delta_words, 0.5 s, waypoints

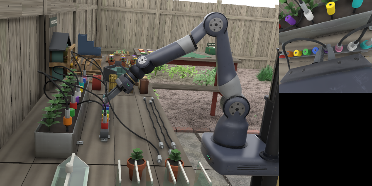R -112 388 1313, -69 70 -17, -22 2 97, 15. Base. Camera 472, 2 26 97, 100 -7 0

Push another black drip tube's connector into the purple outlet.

R left 1 down 19 tipaway 1 tipright 2 close 15 B500500500
